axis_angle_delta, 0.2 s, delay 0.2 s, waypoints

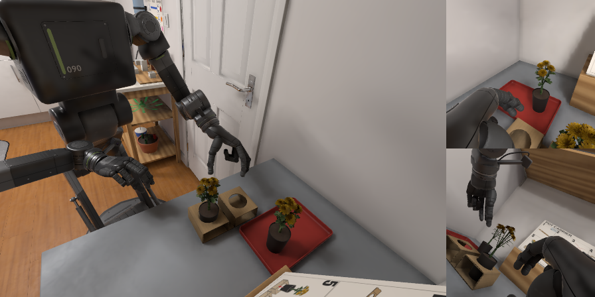R 344 -38 887, 73 23 -64, 61 19 77, 36, tips 15 21 124, 24 72 125, 6 72 125, -10 41 66, -21 39 60. L 507 133 939, 41 -47 -79, -81 -59 -7, 76, tips 15 -1 125, 23 -93 126, 6 -93 125, -10 -41 66, -22 -39 59. Base. Camera 775 -229 1339, -51 64 -58, 75 66 6

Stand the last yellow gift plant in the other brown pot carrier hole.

right position: 0.1 0.0 0.0; rotation: -0.88 0.48 0.08 0.4; gripper: 3.5; thumb: 0.0 0.0 0.0; index: 0.0 0.0 0.0; middle: 0.0 -0.1 -0.1; little: 0.0 0.0 0.0
left position: 9.0 2.5 -1.1; rotation: -0.06 0.05 1.00 4.5; gripper: 7.8; thumb: 0.0 0.1 0.0; index: 0.0 -0.1 0.0; middle: 0.0 -0.1 0.0; ring: 0.0 0.0 0.0; little: 0.0 0.0 0.0
base: 0.0 0.0 0.0
